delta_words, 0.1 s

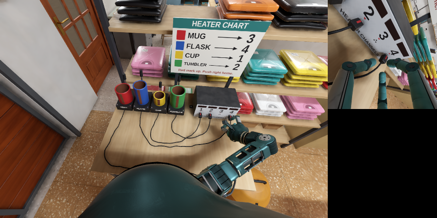R 388 658 393, 19 51 84, 91 -42 5, 31, tips 0 -26 152, 18 10 150, -22 13 152. Base. Camera 733, 0 80 60, 100 0 0

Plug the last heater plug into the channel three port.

R left 23 up 5 near 43 tipnear 1 cw 10 tipleft 1 open 2t500500500i504502502m499500500
